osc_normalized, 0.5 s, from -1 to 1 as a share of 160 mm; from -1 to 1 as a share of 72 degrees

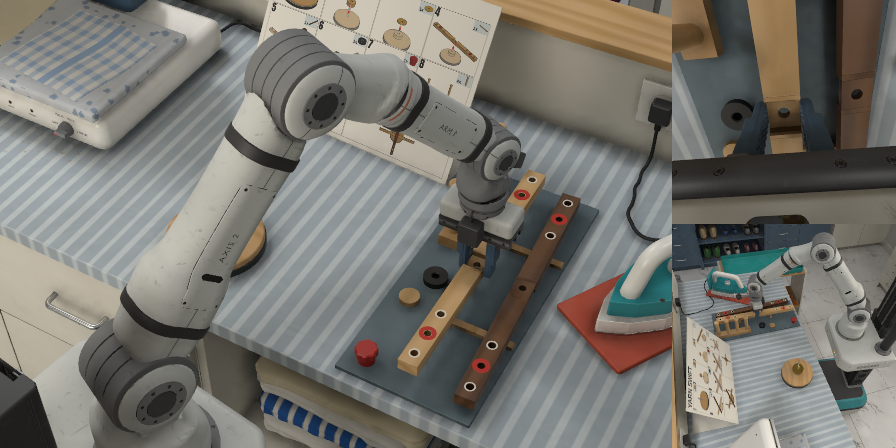R 573 -155 56, 0 -1 -100, 14 -99 1, 30. Camera -427 -718 1261, 55 45 -70, 62 -78 -2

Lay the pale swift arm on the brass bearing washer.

[-0.023, 0.039, 0.710, 0.003, -0.001, -0.007, 1.00]
